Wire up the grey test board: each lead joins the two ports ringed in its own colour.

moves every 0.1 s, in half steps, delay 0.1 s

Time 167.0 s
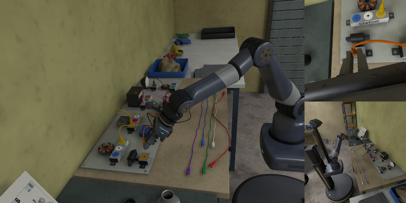C527 R476646449435576501502501600012e588571477

R498514501501498502500
hold
hold
hold
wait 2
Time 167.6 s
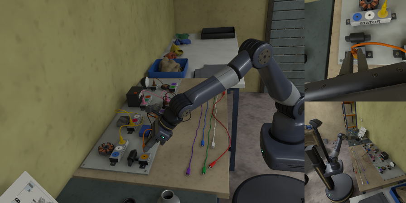C527 R476648449435576501501500600012e587572477

R502496503
hold
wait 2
R498508501501500502500
R494518499
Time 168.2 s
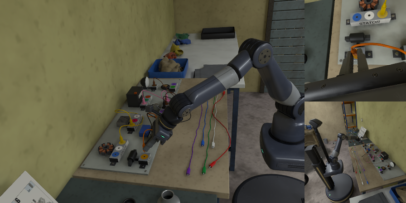C527 R476649449435576501501500600012e587572477

R494518499
R498512501
R501510502
R501510502
